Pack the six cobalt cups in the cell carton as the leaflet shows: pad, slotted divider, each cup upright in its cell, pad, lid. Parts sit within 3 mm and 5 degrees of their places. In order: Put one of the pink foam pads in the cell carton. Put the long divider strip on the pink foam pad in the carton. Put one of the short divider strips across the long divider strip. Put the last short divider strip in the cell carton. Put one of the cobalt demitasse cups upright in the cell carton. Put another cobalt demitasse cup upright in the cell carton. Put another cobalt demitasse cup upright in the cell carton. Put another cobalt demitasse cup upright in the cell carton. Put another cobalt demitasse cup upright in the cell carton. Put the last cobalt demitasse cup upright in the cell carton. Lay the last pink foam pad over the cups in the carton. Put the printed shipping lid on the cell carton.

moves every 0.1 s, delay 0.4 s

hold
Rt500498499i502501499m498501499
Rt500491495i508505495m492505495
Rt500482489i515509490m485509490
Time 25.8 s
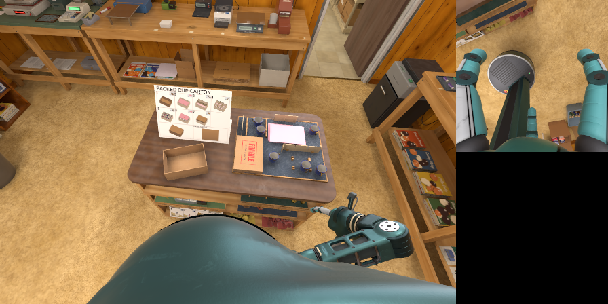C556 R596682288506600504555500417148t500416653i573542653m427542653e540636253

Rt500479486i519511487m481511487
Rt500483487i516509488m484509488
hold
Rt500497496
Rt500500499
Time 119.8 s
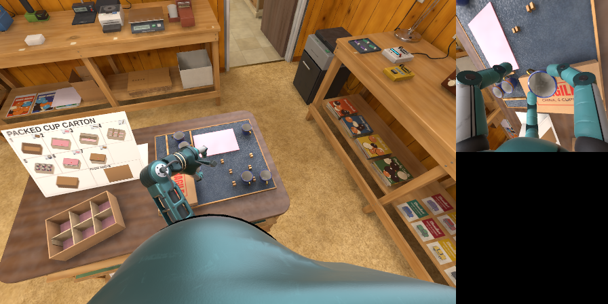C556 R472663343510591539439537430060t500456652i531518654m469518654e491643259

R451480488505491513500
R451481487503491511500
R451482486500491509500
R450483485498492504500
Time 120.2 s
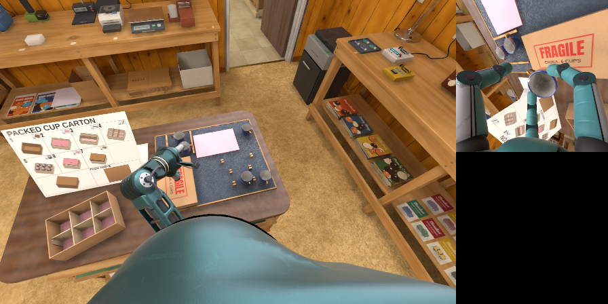C556 R454655341489586550442535426060t500456652i531518654m469518654e489643257

R450483484497493498500
R450483482495494494500
R449484481494495491500
R450485479495496488500
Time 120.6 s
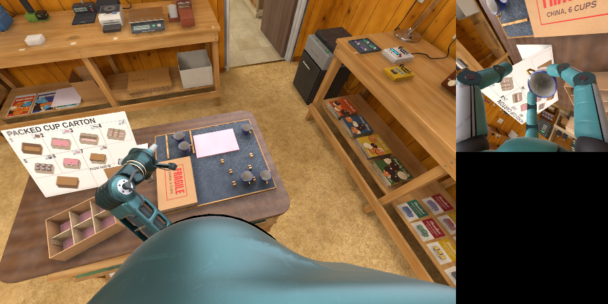C556 R429645334465579551447528420060t500456652i531518654m469518654e483642258

R450486477495496486500
R450487476496496485500
R451488476497497483500
R456490476498498483500
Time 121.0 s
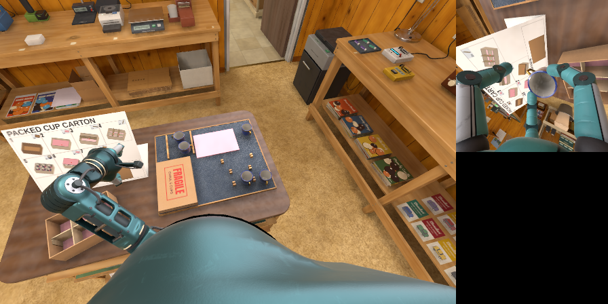C556 R407638326467584543456527414060t500456652i531518654m469518654e465634262

R460493477499498484500
R466495480500498486500
R472496483500498488500
R483497489500499492500
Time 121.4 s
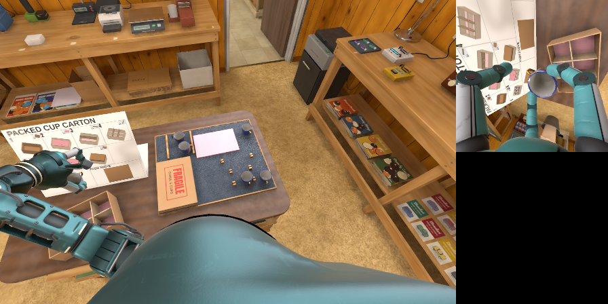C556 R389633317483591537466530411060t500456652i531518654m469518654e443618262

hold
hold
R501501500
hold
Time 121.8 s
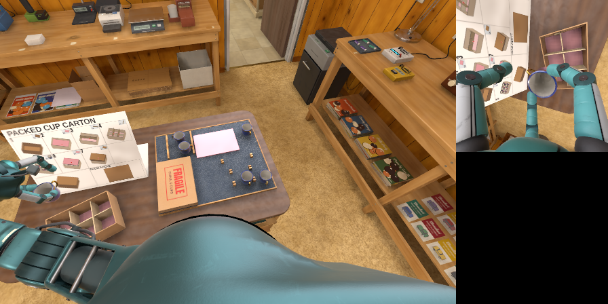C556 R371630307506593536477536410060t500456652i531518654m469518654e427597258

R500503500
R500508500e500508500
R500515500e500516500
R500521500e500522500
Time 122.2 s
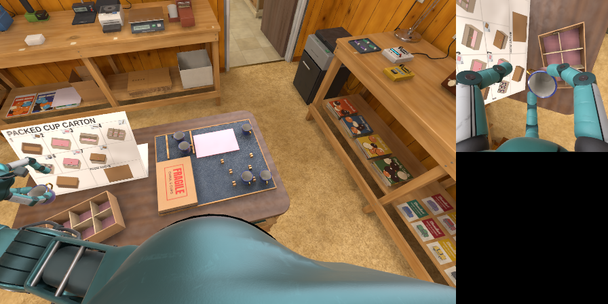C556 R370630306509593536478537410060t500456652i531518654m469518654e425593257

R500525500e500523500
R500526500e501524500
R500524500e501523500
R501523500e500523500
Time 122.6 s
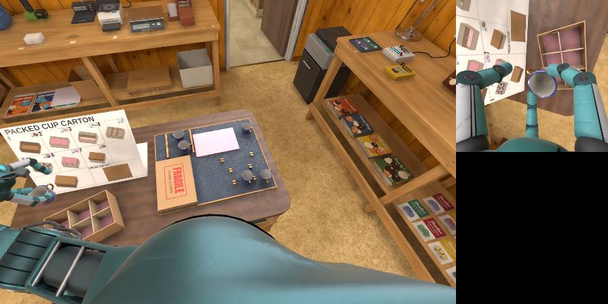C556 R370630306509593536478537410060t500456652i531518654m469518654e425594257

R501521500e500522500
R500521500e500521500
R500521500e500521500
R500520500e500521500
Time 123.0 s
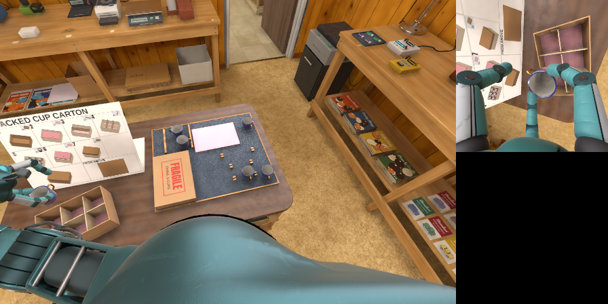C556 R370632306509593536478537410060t500456652i531518654m469518654e425594257

R500520500e500521500
R500518500e500520500
R500513500e499518500
R500505500
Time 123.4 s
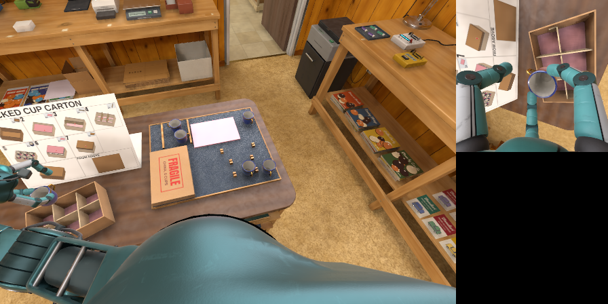C556 R370632306509593536478537410060t500456652i531518654m469518654e425594257

hold
hold
hold
hold
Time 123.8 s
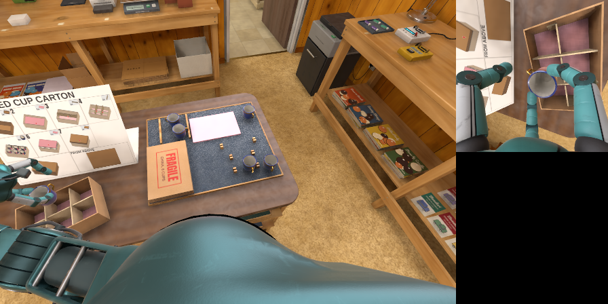C556 R370631306509593536478537410060t500456652i531518654m469518654e425594257

R501510500
R501518499
R501522499
R500523500501499500500
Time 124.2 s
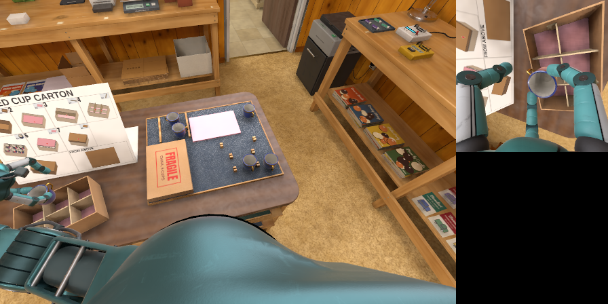C556 R370630306509593536478537410060t500456652i531518654m469518654e425594257

R500524500
R500522500500500500500
R500516500
R500511500
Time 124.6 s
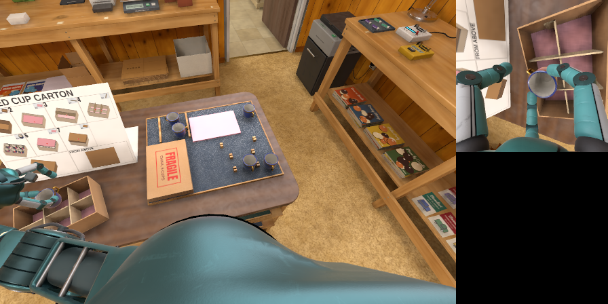C556 R370638306509593536478537410060t500456652i531518654m469518654e426595257

hold
R500501500
hold
hold
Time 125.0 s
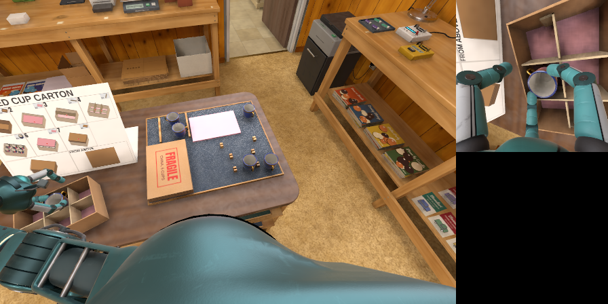C556 R370646306509593537479538410060t500456652i531518654m469518654e426596257

Ri503502499m497502500
Rm495503500
Ri503502499m494503500
Ri502501499m497502500
Ri500500499m501500499
hold
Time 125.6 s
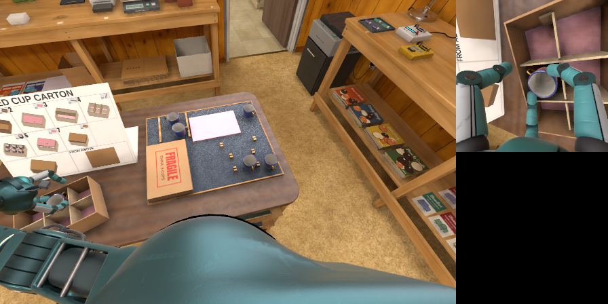C556 R370647306509593537479538410060t500456652i531518654m469518654e426596257

Ri499500500m502499499
hold
hold
hold
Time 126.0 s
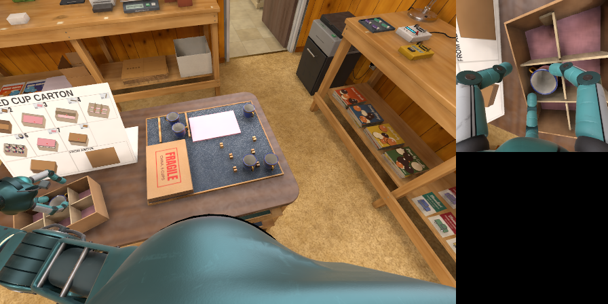C556 R370647306509593537479538410066t500456652i534520652m464521654e426596257

hold
R500499500
R500494500e500495500
R500487500e500488500
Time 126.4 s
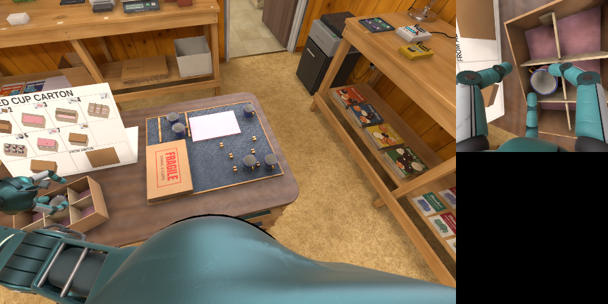C556 R370647306509593537479538410065t500456652i534519652m466520653e426596257

R501481500e501483500
R501477500e501480500
R501474500e500479500
R500476500e500479500
R500479500e500480500
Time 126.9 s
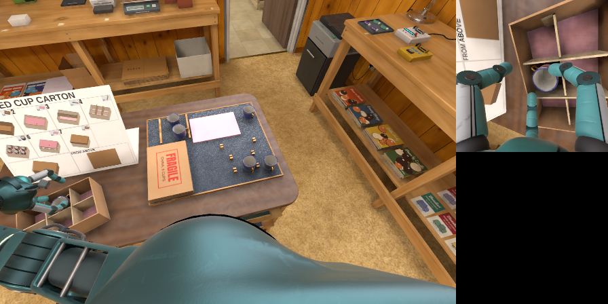C556 R370646306509593537479538410065t500456652i534519652m466520653e426597257

R500480500e500480500
R500480500e500479500
R500480500e500479500
R500480500e500480500
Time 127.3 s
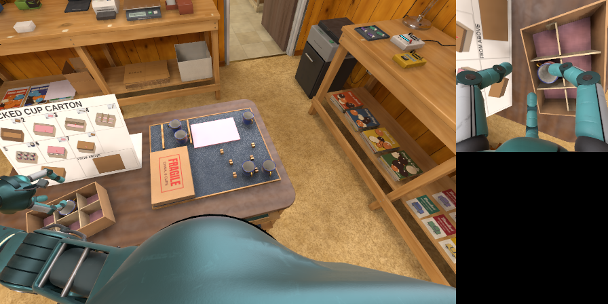C556 R370645306509593537479538410065t500456652i534519652m466520653e426597257

R500481500e500480500
R500480500e500480500
R500480500e500480500
R501481500e500481500
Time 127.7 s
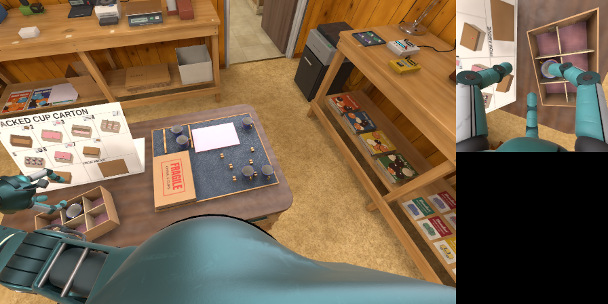C556 R370645306509593537479538410065t500456652i534519652m466520653e426597257

R501484500e500480500
R500489500e500482500
hold
hold
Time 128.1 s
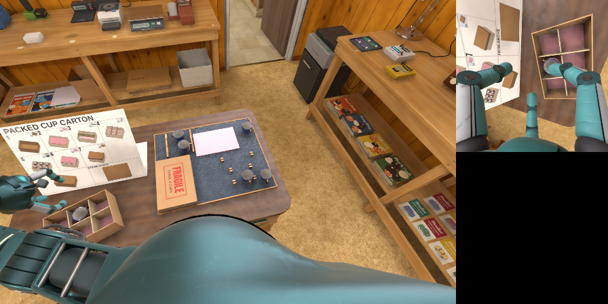C556 R370645306509593537479538410065t500456652i534519652m466520653e426596257

hold
hold
R502499501t500502500i503502500m497502499
R509499505499500503500t500499500i505503500m496503499
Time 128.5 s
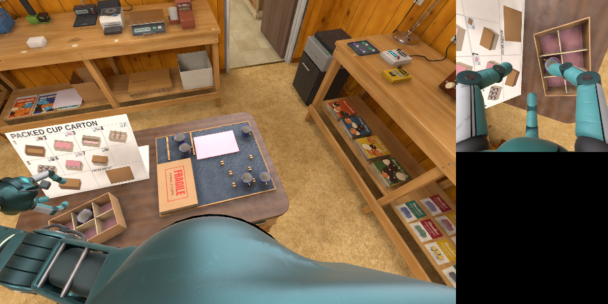C556 R370647306509593537479538410065t500456652i534519652m466520653e426596257

R517500510498501506500t500499500m496502500
R523501513498501508500
R529501518498502510500
R537501522497502512500
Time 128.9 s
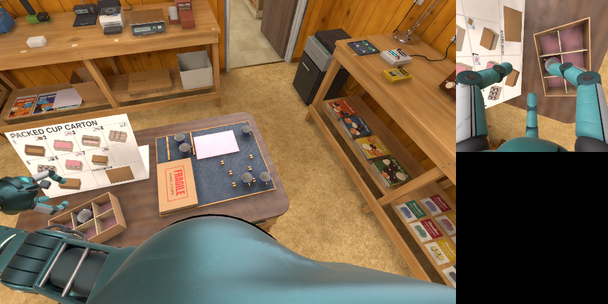C556 R371647306508593536479537410066t500457652i535520652m465520652e427597257

R544501523498502513500
R548502524500503513500
R549502524501503513500
R549503523503503511500
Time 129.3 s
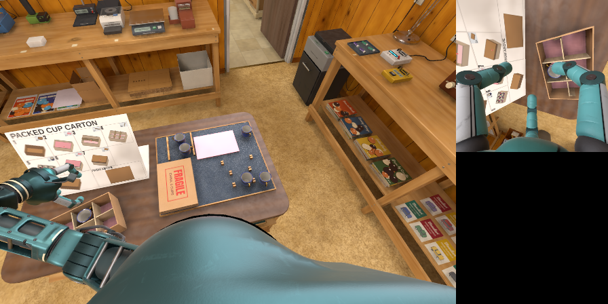C556 R381647313496594533472531409072t500456652i538522652m462522653e438613260

R550505521505504510500
R550506519506505508500
R551506517507505507500
R551507516508505505500
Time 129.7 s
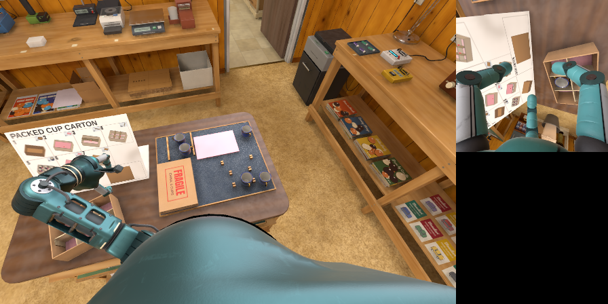C556 R402648323479592533463524410072t500456652i538522652m462522653e457630263

R551508515509506504500
R551508513509507502500
R552509512507507500500
R551509511504506498500
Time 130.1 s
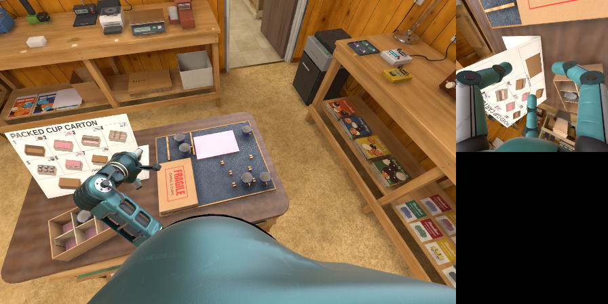C556 R421650330471586541456526414072t500456652i539522652m462522653e477639260

R551509510500507496500
R552509509496507494500
R551510507492507492500
R551509506489507491500
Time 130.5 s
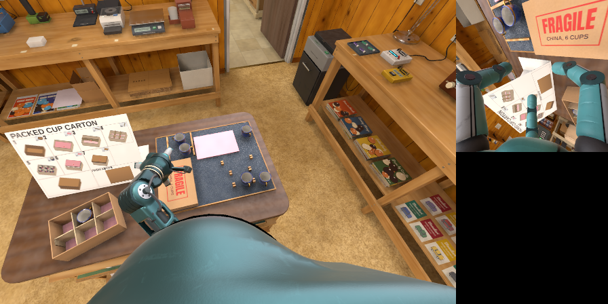C556 R443654337472579554447534422072t500456652i539522652m462522653e493644252

R549509506487507491500
R546510505485506492500
R543510503484506493500
R539508502483506493500
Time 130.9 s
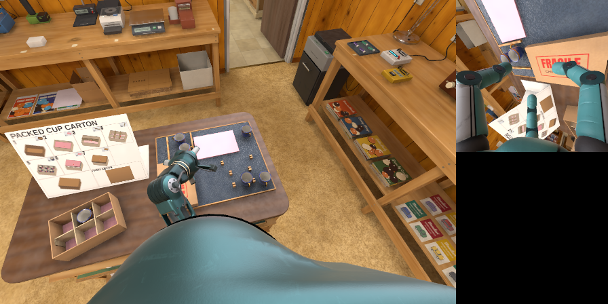C556 R469659341485585550442534426072t500456652i539522652m462522653e498645249

R536508502483505494500
R534509501482504495500
R531509501482504495500
R529508501483504495500
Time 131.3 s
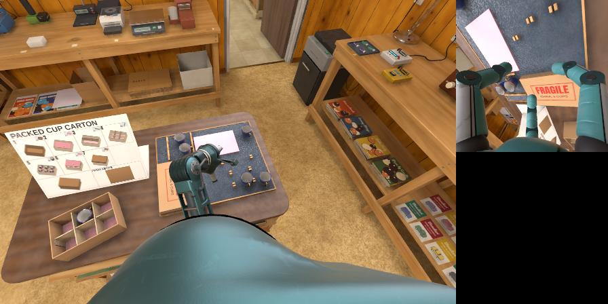C556 R489663342499595530438523425072t500456652i539522652m462522653e498644256

R528508500482504496500
R527509499482504497500
R526509500482504497500
R525509500482504497500
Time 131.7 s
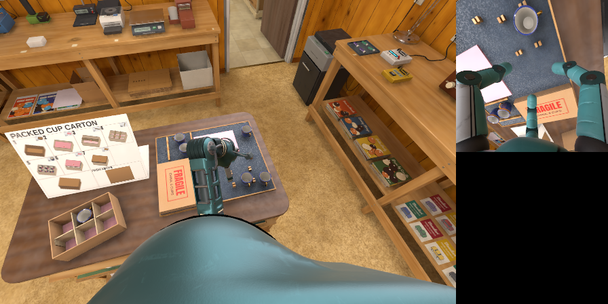C556 R504667342507600503435507424072t500456652i539522652m462522653e498642267

R524509499483504497500
R523509499483503498500
R520508499485503498500
R516506500489502498500
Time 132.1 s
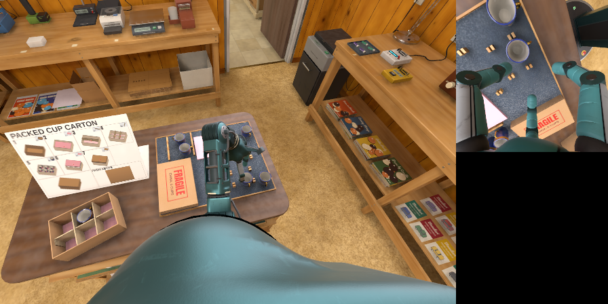C556 R515671341511596475430490429072t500456652i539522652m462522653e500637279

R510504500493501499500
hold
hold
hold
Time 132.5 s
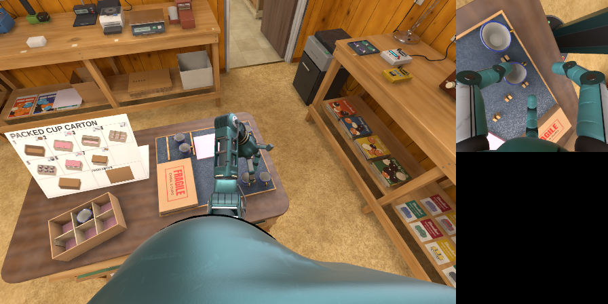C556 R525675340512587452426476437072t500456652i539522652m462522653e503631290

R500508498500497499500
R499517497500494499500
R499519497500495500500
R499517498501497500500
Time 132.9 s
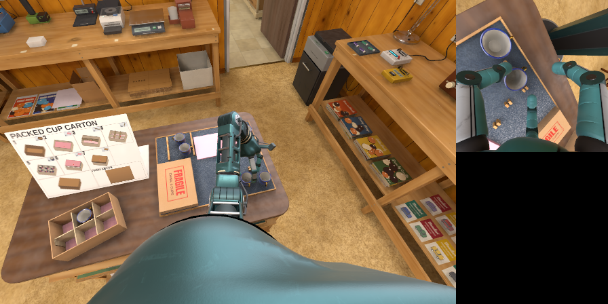C556 R527675340512585448426473438072t500456652i539522652m462522653e504629293

R500515499
R500512500
R500507500
hold
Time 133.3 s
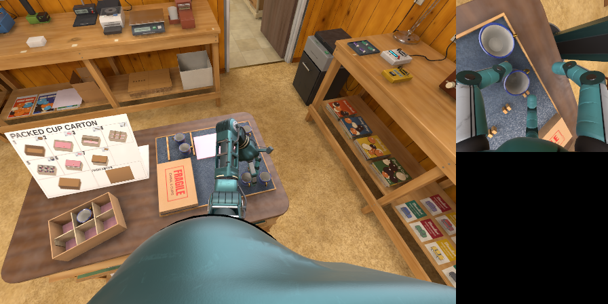C556 R526682339516585449430474434072t500456652i539522652m462522653e504631291

hold
hold
Rt500508500m505497500
hold
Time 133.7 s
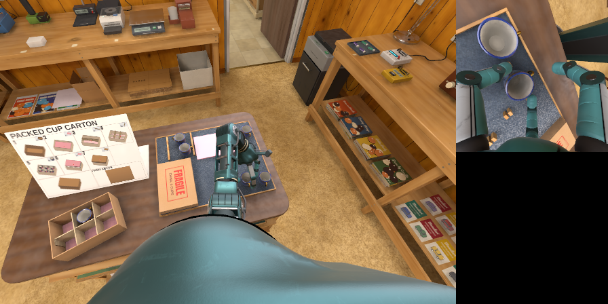C556 R526686339517585450430474433072t500456652i539522652m462522653e503631290

Rt500508500
Rm505497500
Rm505497500
Rt500502500
Rt500503500m505497500
Rt500505500
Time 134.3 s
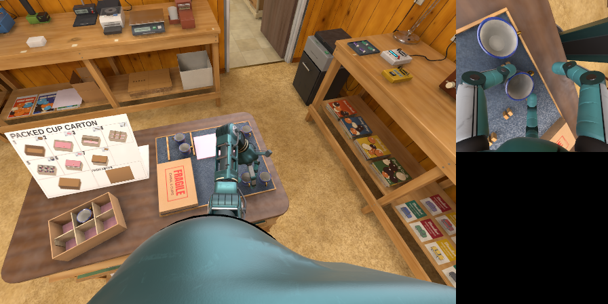C556 R526686339517585450430474433064t500463652i539522652m466520653e503631290

Rt500506500m505497500
Rt500506500
Rt500506499
Rt500506498
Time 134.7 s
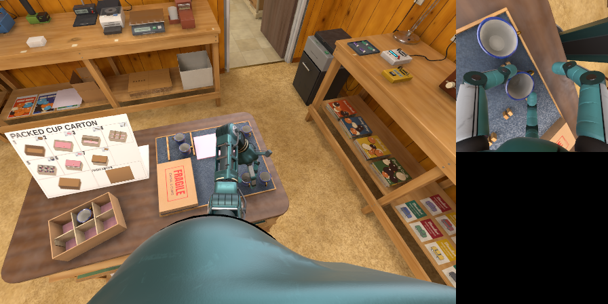C556 R526686339517585450430474433062t500464652i539522652m468518653e503631290

R500498500
R500487500
R500475500
R499468500
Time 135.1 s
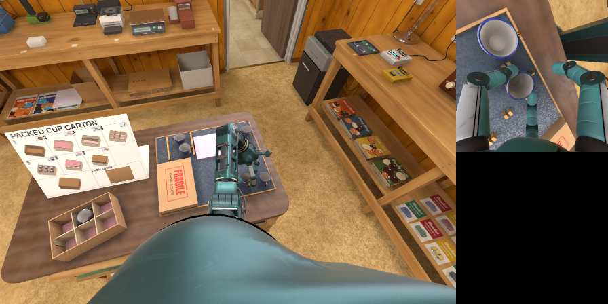C556 R526686339517585450430474433061t500466653i539522652m468519654e503631290

R497466500502501500500
R490471500507504501500
R482478500512506501500
R478486499515508501500
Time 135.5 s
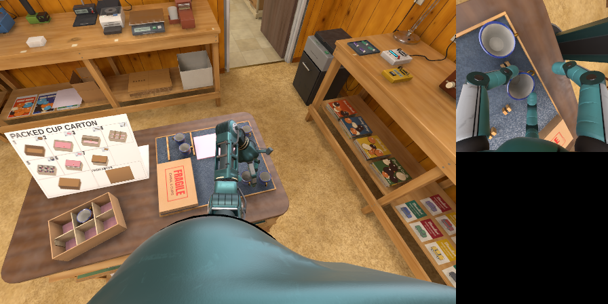C556 R526682339517585450430474433060t500467653i539522652m467519654e503631290

R476492499516508501500
R476495499516509501500
R476496499516509502500
R475496499516509503500
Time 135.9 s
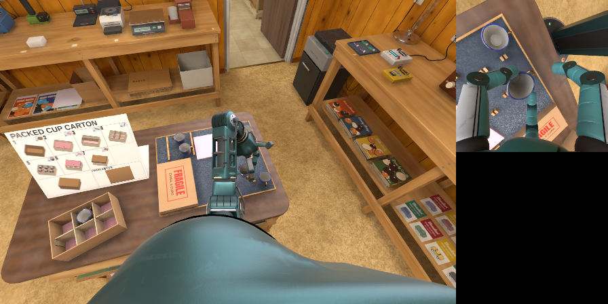C556 R522668339514590459427481434060t500467653i539522652m467519654e502632288

R475496498515509503500
R474496498515510504500
R473497498515510505500
R472497497514510506500
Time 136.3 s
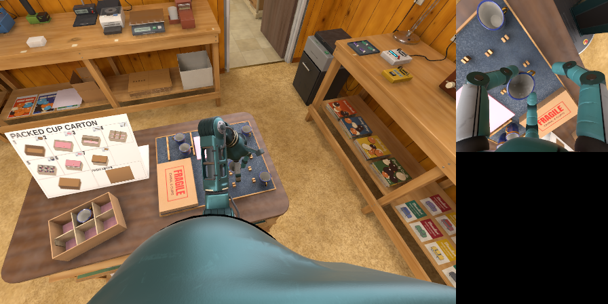C556 R513665339509597479420494440060t500467653i539522652m467519654e499637280

R470497497514510506500
R470496497514510507500
R469496497513510509500
R467496497513510510500
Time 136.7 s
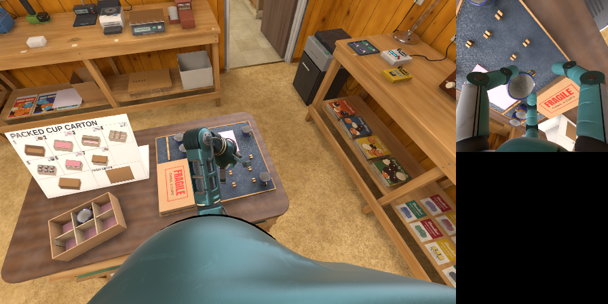C556 R500664339501600504412503453060t500467653i539522652m467519654e496640273

R466497497512509510500
R464496498511509511500
R463495498511509513500
R461495498510508514500
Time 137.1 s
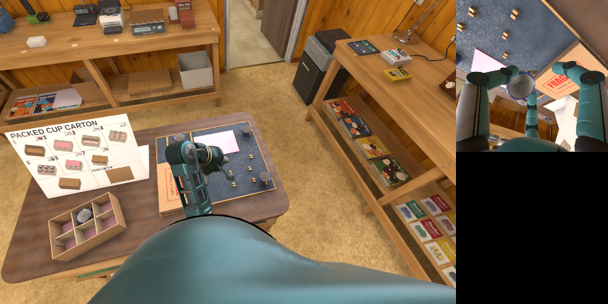C556 R486662338493596526405501468060t500467653i539522652m467519654e494642266

R460495498509507515500
R458494497508507516500
R459494497506506516500
R474496498503504510500
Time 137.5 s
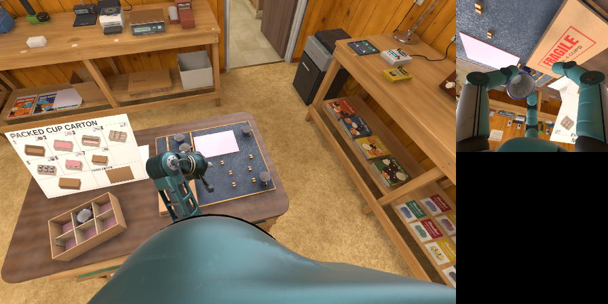C556 R470660338482588544402490481060t500467653i539522652m467519654e492643261

hold
hold
hold
R501500500500499500500
